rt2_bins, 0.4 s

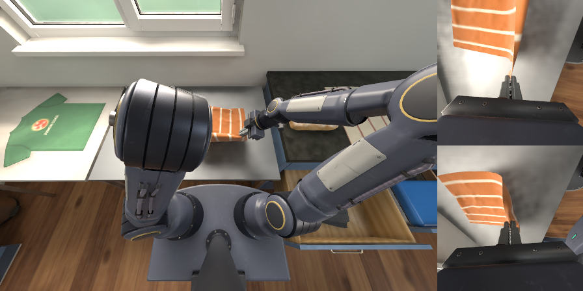R 401 -109 537, 19 43 -88, -98 5 -19, 2. L 402 167 539, 24 0 -97, -97 0 -24, 2. Base. Head 0 62. Camera 36 -1 1102, 47 0 -88, 0 -100 0

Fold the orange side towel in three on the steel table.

0 90 128 88 120 138 133 243 90 128 87 128 141 128 255 128 128 128 128 128
